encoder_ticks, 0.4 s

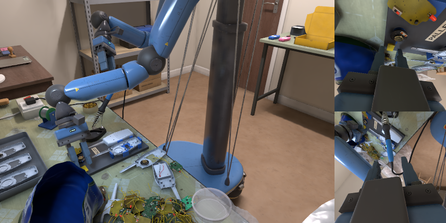R joints -27 10 108 41 -101 63, 407 113 231, -12 67 -74, -41 -71 -57, 50. L joints 15 22 61 -31 -92 -74, 486 441 39, -26 46 -85, -87 -50 0, 27. Torso joints 663. Base. Camera 301 1057 552, -12 -87 -49, -99 14 0
1742,2164,3281,2517,904,2769,50,2216,2297,2743,1695,1002,1210,27,663,0,0,2048

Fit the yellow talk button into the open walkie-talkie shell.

1742,2164,3281,2517,904,2769,50,2217,2303,2720,1696,1015,1223,24,663,0,0,2048
